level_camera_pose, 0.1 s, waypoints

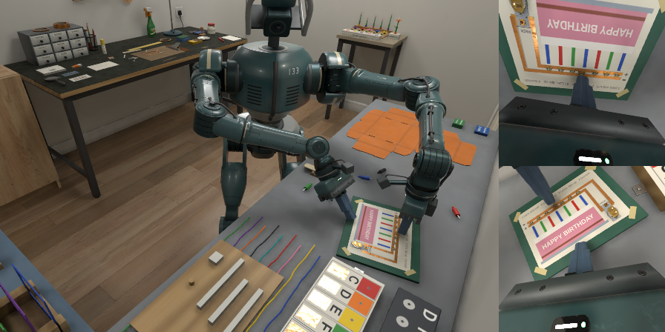R 296 612 656, 48 73 -49, -71 1 -70, 0. L 419 606 602, 0 100 0, 52 0 86, 0. Base. Camera 635, 2 57 82, 100 -3 0
R574653414548573451429501430000 L605652400500600500552500586000 B500500500

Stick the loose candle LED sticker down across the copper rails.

R574655414547575453429501430000 L605652399498600496538504593000
